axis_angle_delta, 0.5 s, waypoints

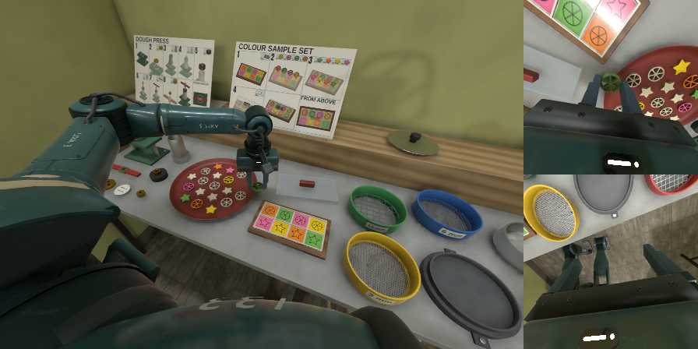R 316 -271 221, 0 0 -100, 0 -100 0, 110. L 456 258 68, -1 2 -100, -54 84 2, 34. Base. Head 30 42. Camera 102 41 483, 65 37 -67, 49 -87 0

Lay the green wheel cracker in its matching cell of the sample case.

right position: 0.0 0.0 0.0
left position: -2.9 -10.2 -1.1; rotation: -0.04 0.00 -1.00 9.9; gripper: 3.2
base: 0.0 0.0 0.0
head: -0.1 0.0
